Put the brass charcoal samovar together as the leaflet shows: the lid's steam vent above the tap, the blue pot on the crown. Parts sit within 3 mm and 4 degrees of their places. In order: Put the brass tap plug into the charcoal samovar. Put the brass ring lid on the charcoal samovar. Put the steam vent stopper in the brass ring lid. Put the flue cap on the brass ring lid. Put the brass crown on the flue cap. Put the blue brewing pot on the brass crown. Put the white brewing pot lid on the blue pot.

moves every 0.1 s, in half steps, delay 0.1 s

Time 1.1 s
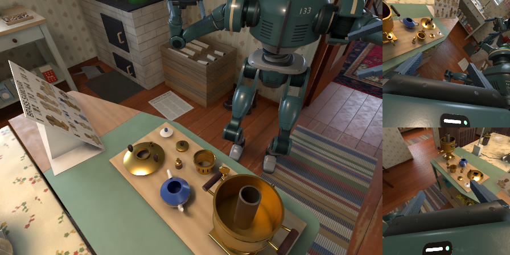C545 R493578477520545413405487471110e476626541 L594570379419552529514469594110e678588408

hold
B501498500
B505494498
B510489496
B516483494
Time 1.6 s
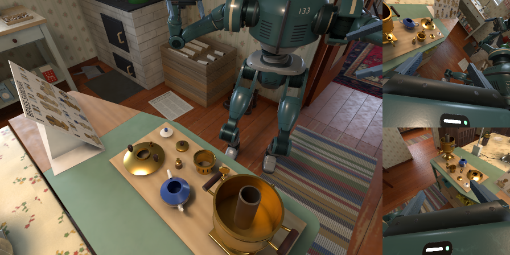C545 R491577477520545413405487472110e475626541 L592570379419552529514469594110e676588408

B520477493
B524472492
B527469491
B530466490
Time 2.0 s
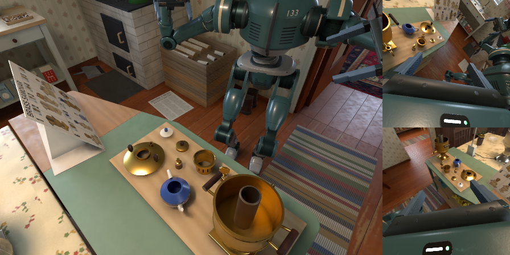C545 R478578475518545413404487474110e465626539 L576570375420552531516469594110e663588402

B532463489
B533462489
B532463489
B531464489
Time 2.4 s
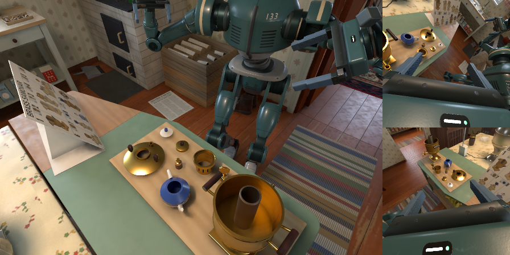C545 R457578472515545412404488477110e446626537 L552570369421552533519469593110e641588394

B530465489
B528468490
B525472491
B521476493
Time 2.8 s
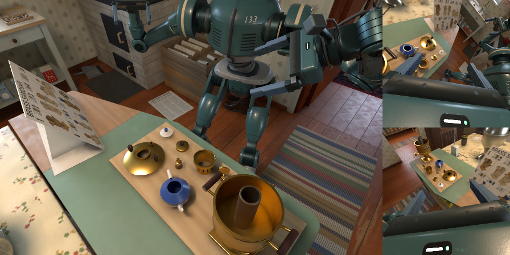C545 R438578470513545412403488480110e429626536 L530570365422552536522469592110e618588387

B516481494
B512486496
B507493498
hold
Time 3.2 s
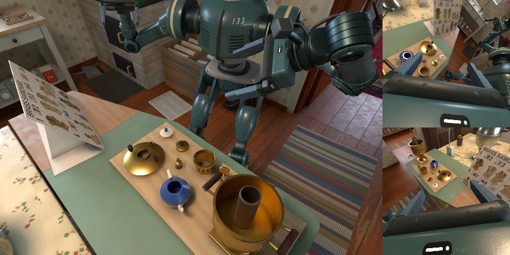C545 R428578470511545412403488481110e419626535 L518570363423552537523469592110e605588383

hold
hold
hold
hold
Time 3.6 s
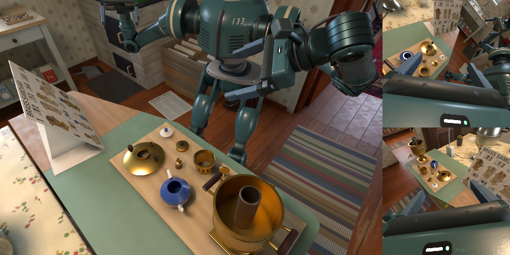C545 R428578470511545412403487481110e418626535 L519570362423552537523469592110e605588382

hold
L499524499497500497460
L497550497494502495460
L497582495488502492460
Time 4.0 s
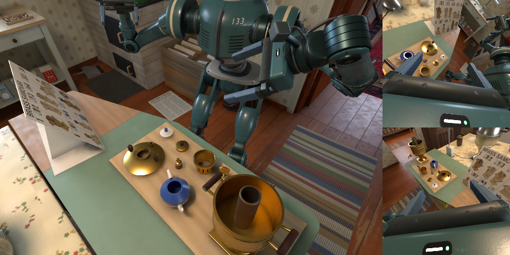C545 R428578470511545412403487481110e418626535 L518573362424553536523470593105e605588382

L497602492484504488460
L498616490481504486460
L497616489479504484460
L501618487476504482460
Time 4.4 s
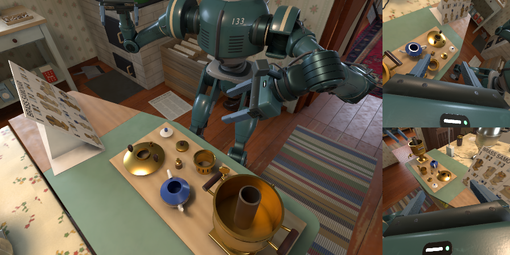C545 R428578470511545412403488481110e418626535 L518595361429564531523479595069e608595384

L501618484476506482460
L501616484476506482467
L499616483478504483500
L501610484481504486500
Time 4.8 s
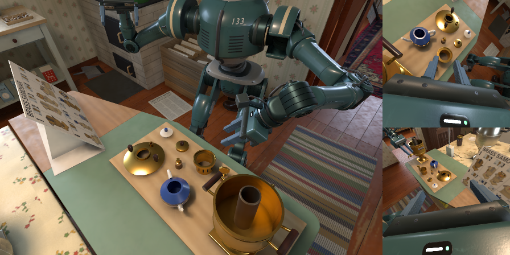C545 R428578470511545412403487481110e418626535 L517620358440577522525492596033e610601385

L502598486485504490500
L501578490
L500554494497500497500
L499528499
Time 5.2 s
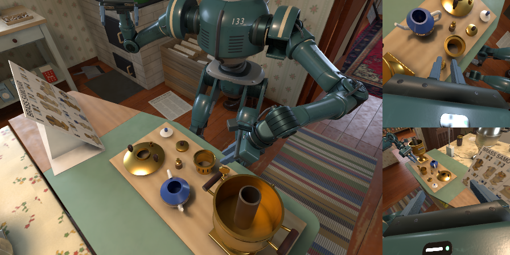C545 R428578470511545412403487481110e418626535 L518638355445582517527499596023e610607386

L500510500
hold
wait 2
L500512500
L501526499
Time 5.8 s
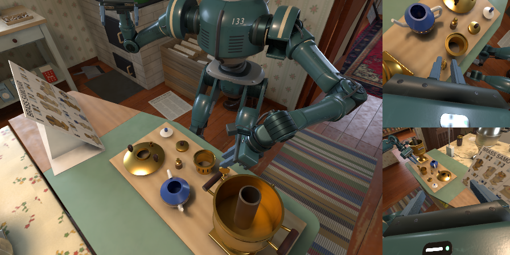C545 R428578470511545412403487481110e418626535 L518641355446582516527499596023e610608387

L503536500
L501536501499498501500
L501534501
L500528500
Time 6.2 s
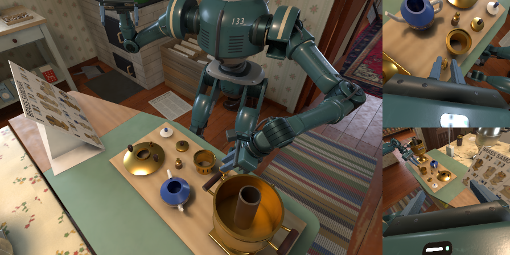C545 R428578470511545412403487481110e418626535 L518647355445582516527499596023e611610387

L500522500
L500518500
L500512500
L500504500
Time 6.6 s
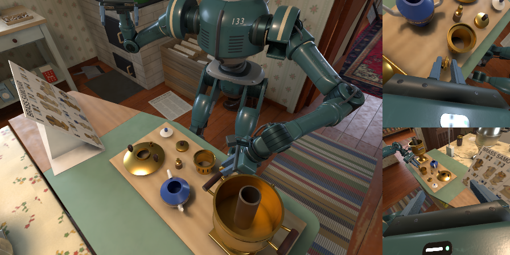C545 R428578470511545412403487481110e418626535 L518652355445582515526500596023e611612388

L500500500
L500498500500500500478
hold
L500500500
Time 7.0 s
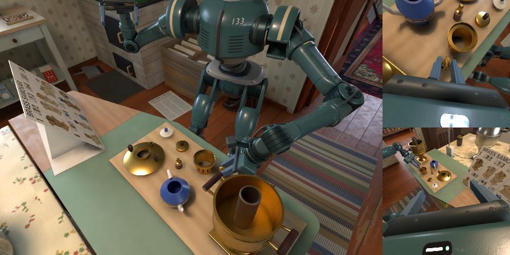C545 R428578470511545412403487481110e418626535 L518653355445582515526500596017e611612388

hold
hold
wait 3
L500482500
L500464500
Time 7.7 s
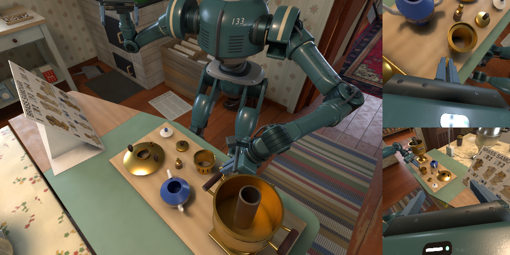C545 R428578470511545412403487481110e418626535 L518653355445582515526500596005e611612388

L500448497500496500500e504472493
L502446494500490500500e505474494
L504454493500478500500e516478501
L504466490500468500500
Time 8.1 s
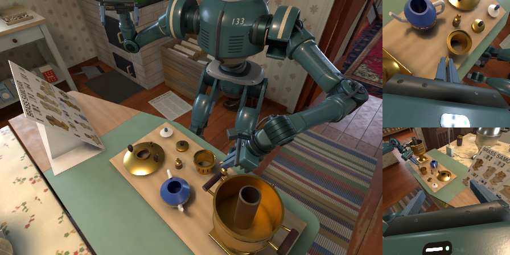C545 R428578470511545412403487481110e418626535 L518644354445582513523500597005e612608387

L504474490500464500500
L504478490500462500500
L504480490500462500500
L505480488499462501500
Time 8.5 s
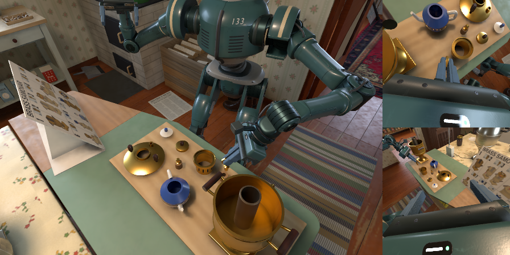C545 R428578470511545412403487481110e418626535 L519638352443582499498500600005e615605388

L506480487500462500500
L505482488500462500500
L508484488500462500500
L509484487500462500500
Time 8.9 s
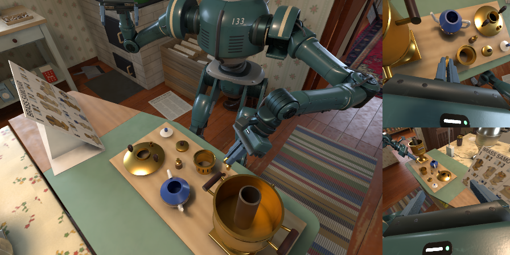C545 R428578470511545412403487481110e418626535 L520634350446582483471500596005e618603389

L509484487500464500500
L509486487500464500500
L511488488500462500500
L511488488500462500500
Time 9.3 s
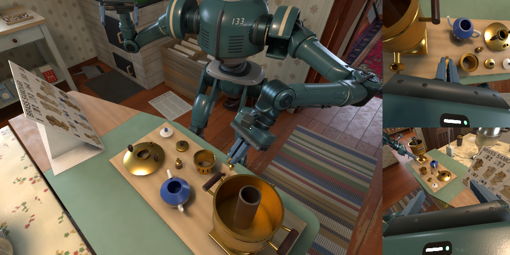C545 R428578470511545412403487481110e418626535 L522631347452582469446500584005e618602389

L511488488500464500500
L512490487500462500500
L512490487500462500500
L512490487500462500500
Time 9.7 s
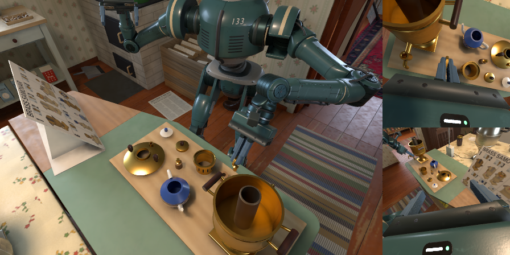C545 R428578470511545412403487481110e418626535 L524628344462582457425500566005e616601387

L513490485500462500500
L512490487500462500500
L513490488499462499500
L513492488499462499500
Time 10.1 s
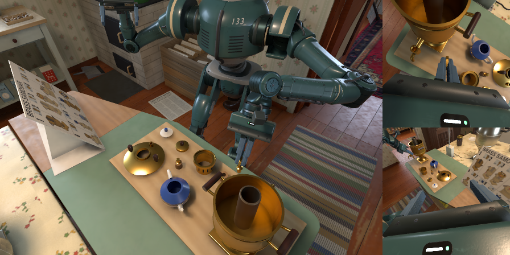C545 R428578470511545412403487481110e418626535 L527626341475582449410500543005e612601386

L515492486500464500500
L515492486500464500500
L516492488501462499500
L515492489501462499500
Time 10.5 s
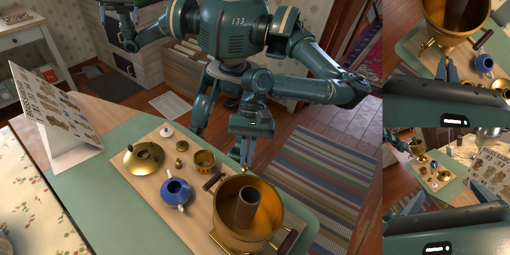C545 R428578470511545412403487481110e418626535 L530624339490582444402500517005e607600384

L515492489500462500500
L515492489500464500500e477488493
L516492488500462500500
L516492488500462500500e477480493
